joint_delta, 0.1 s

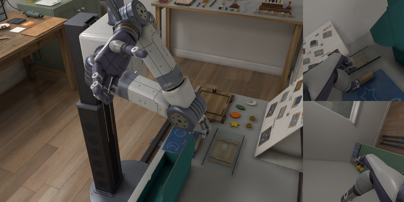R joints 80 13 14 131 108 107 -96, 301 -533 645, 66 -75 5, -62 -58 -53, 96, tips 15 -12 123, 21 106 124, 4 106 125, -13 107 122, -28 104 102. L joints 18 20 -69 121 -21 -77 68, 408 -40 56, 26 -19 -95, -95 13 -29, 27, tips 15 -26 124, 21 -68 125, 4 -68 125, -13 -68 122, -28 -70 109. Torso joints 718. Base. Camera 524 -985 940, -27 76 -59, 95 31 -3

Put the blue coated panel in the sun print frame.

R499500500500500500500500 L526465515481576425446499t500500500i500500500m500500500r500500500l500501500 B500500500
